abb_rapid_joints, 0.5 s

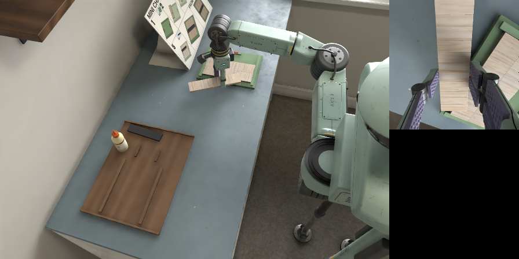R joints 90 102 -87 87 -78 94 -29, 617 -397 65, -1 1 -100, 46 -89 -1, 47. Torso joints 586. Base. Camera 383 414 1031, 23 -49 -84, -95 -30 -8
MoveAbsJ [90.0,101.8,-86.6,87.3,-78.1,94.2,-29.5], vmax, fine, tool0;
g_MoveTo 47.4;
Set_torso [585.8];
Set_base [0.0,0.0,0.0];

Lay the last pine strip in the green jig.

MoveAbsJ [88.0,101.2,-89.9,65.6,-80.0,94.8,-29.6], vmax, fine, tool0;
g_MoveTo 42.6;
Set_base [-0.2,0.1,0.0];
